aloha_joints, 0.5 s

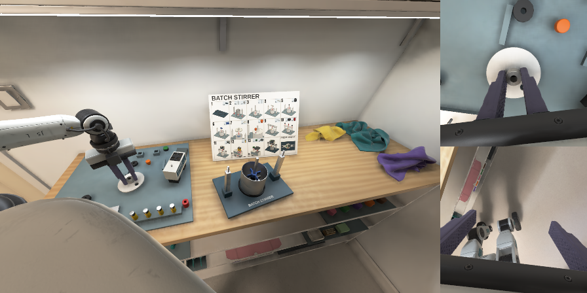R joints 117 62 -85 114 -65 110 -97, 360 -280 1129, 0 0 -100, -43 -90 0, 128. L joints 78 111 -93 114 -92 75 -109, 250 541 884, 1 0 -100, 92 -38 1, 25. Torso joints 375. Base. Head 33 40. Camera 141 46 1354, 64 42 -64, 54 -84 0
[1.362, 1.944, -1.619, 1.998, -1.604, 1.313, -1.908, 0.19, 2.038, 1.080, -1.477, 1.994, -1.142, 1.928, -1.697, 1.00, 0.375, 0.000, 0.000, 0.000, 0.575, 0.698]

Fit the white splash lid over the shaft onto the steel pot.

[1.384, 1.914, -1.464, 2.063, -1.551, 1.475, -1.814, 0.00, 2.038, 1.080, -1.478, 1.992, -1.142, 1.927, -1.698, 1.00, 0.375, 0.000, 0.000, 0.000, 0.575, 0.698]
